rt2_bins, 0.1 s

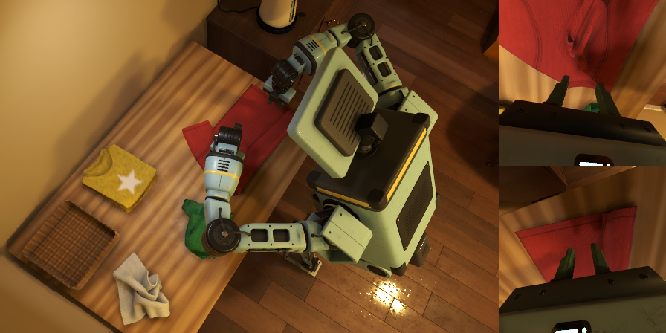R 493 -133 60, 0 0 -100, -100 1 0, 31. L 496 196 84, 0 0 -100, -100 0 0, 50. Base. Camera 233 669 1412, 13 -36 -92, -82 -56 10

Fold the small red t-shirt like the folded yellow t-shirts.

0 128 128 129 128 128 128 184 128 128 130 128 128 128 140 128 128 128
